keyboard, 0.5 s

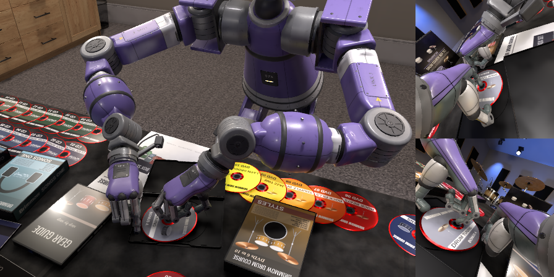R -151 575 506, 13 88 -45, 6 -46 -88, 0, tips 21 44 80, 17 50 125, 6 44 74, -10 40 66. L -55 575 537, -1 100 -1, 96 1 29, 32, tips 15 -14 109, 16 -80 110, 6 -43 74, -10 -40 66. Camera 585, 0 57 82, 100 0 0

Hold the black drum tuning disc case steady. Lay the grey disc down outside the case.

L> d2 f5 w1 i1 l2
